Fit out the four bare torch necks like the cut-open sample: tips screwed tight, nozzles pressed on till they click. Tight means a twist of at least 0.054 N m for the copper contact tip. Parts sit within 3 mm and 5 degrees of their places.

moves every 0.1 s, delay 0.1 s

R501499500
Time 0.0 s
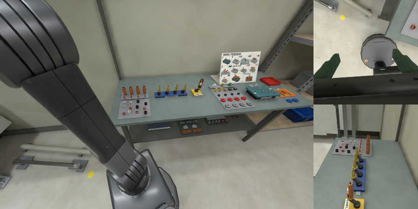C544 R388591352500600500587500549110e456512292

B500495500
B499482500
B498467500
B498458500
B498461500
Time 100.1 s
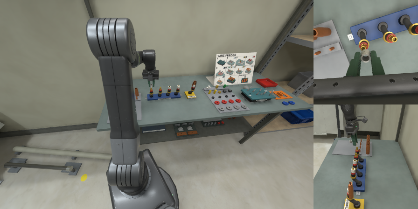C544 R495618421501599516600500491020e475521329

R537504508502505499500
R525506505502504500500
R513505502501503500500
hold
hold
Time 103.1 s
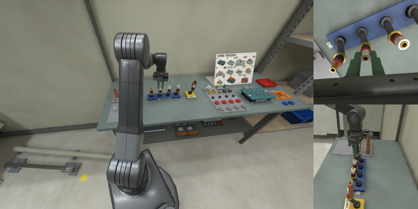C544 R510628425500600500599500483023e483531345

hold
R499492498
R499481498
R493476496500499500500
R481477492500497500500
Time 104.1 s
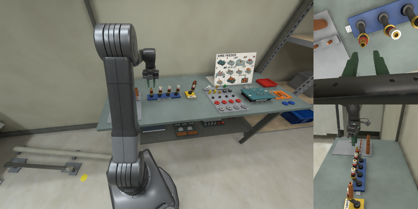C544 R489620418500600500600500493031e475524335

R450513480500490500500
R451514480500490500500
R451515481500490501500
R452516482500490501500
R452517482500490500500
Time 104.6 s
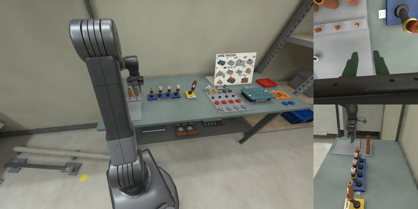C544 R463628408500600500599500511031e465521329

R452518481500491500500
R453518481500491501500
R454519481500490501500
R454520482500490501500
R456521483500491500500
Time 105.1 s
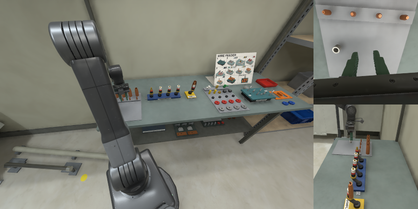C544 R438638399500600500596500529031e454522327

R459522484500493500500
R468519487500495501500
R479515491500496501500
R490509495500496501500
R496504498
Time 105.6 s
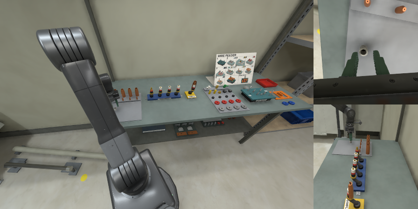C544 R421648392500600500592500540031e444526329

hold
hold
hold
R500505500
R500510500
R500513499
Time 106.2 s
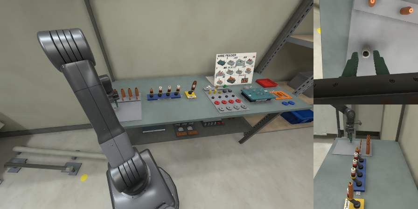C544 R420650392500600500591500541031e442526330

R501511499
R501507499
hold
hold
hold
R500499499500500500469
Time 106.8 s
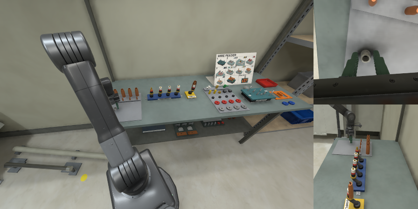C544 R420654392500600500591500541031e441528332

hold
hold
hold
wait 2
R501492499
R501480499
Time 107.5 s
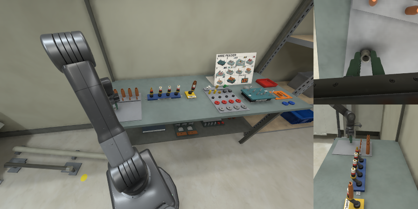C544 R420654392500600500591500541020e441528332

R506469502501501500500
R516462506501503500500
R528462511502505501500
R539467515502506501500
R545473518502508501500
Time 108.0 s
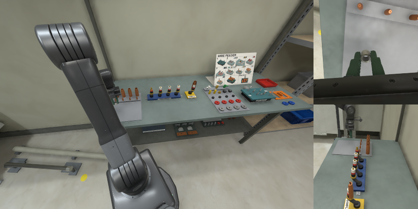C544 R427639395499600502593500537020e449522325

R548477520503509501500
R549480520504509500500
R549482520505510500500
R550484520504510500500
R551485520504510500500
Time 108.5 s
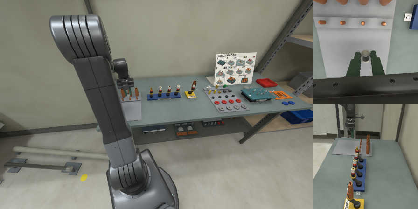C544 R452627406498600508598500522020e461519323

R551487520504510500500
R551488520505510500500
R550491520504509500500
R548494519504507500500
R539498515503506499500
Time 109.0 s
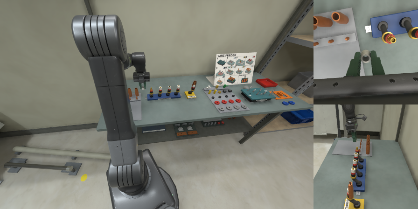C544 R479620417499599515600501504020e470520327

R526502509503506499500
R514503505502505499500
R505502501
hold
hold
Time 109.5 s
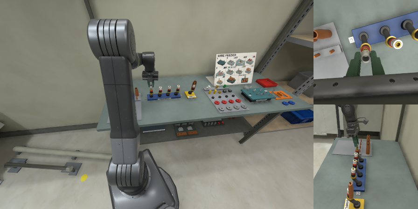C545 R491621422501598519600500495020e474521330

hold
hold
hold
R499499498
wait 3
R499502499
R499504499
R499504500
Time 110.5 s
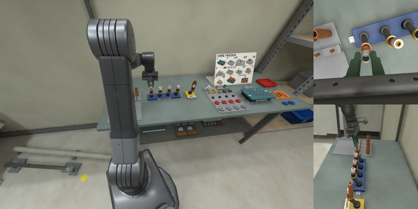C544 R491622422501598519600500495020e474521330

R500502501
R500501501
R500501501499500500500
R499500500495500501500
R499501500490500501500
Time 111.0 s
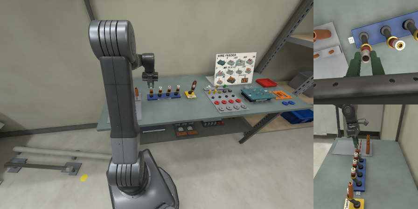C544 R491623423501598518600500495020e474522332

R500503500488500501500
R500504499489500501500
R499505498493500500500
R499507498
R500507498
